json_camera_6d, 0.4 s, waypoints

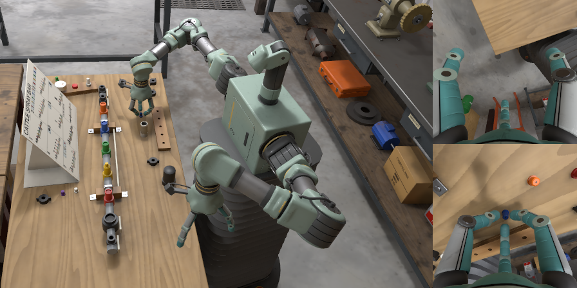R -327 -143 1853, -13 70 70, 72 -43 55, 21, tips 0 -19 146, 16 9 146, -16 10 146. L -41 206 1125, -13 70 70, -39 -69 61, 142, tips 0 82 147, 71 -41 147, -71 -41 147. Base. Camera 2154, 13 -70 -70
{"right": {"position": [-0.327, -0.143, 1.853], "rotation": [-0.686, -0.574, 0.447, 0.716, -0.426, 0.553], "gripper": 0.021, "thumb": [0.000, -0.019, 0.146], "index": [0.016, 0.009, 0.146], "middle": [-0.016, 0.010, 0.146]}, "left": {"position": [-0.041, 0.206, 1.125], "rotation": [-0.912, 0.196, -0.360, -0.390, -0.685, 0.615], "gripper": 0.142, "thumb": [0.000, 0.082, 0.147], "index": [0.071, -0.041, 0.147], "middle": [-0.071, -0.041, 0.147]}, "base": [0.000, 0.000, 0.000]}

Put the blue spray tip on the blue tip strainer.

{"right": {"position": [-0.328, -0.134, 1.861], "rotation": [-0.686, -0.575, 0.447, 0.716, -0.425, 0.553], "gripper": 0.015, "thumb": [0.000, -0.015, 0.145], "index": [0.012, 0.007, 0.145], "middle": [-0.012, 0.007, 0.145]}, "left": {"position": [-0.041, 0.206, 1.125], "rotation": [-0.912, 0.197, -0.360, -0.390, -0.686, 0.614], "gripper": 0.142, "thumb": [0.000, 0.082, 0.147], "index": [0.071, -0.041, 0.147], "middle": [-0.071, -0.041, 0.147]}, "base": [0.000, 0.000, 0.000]}
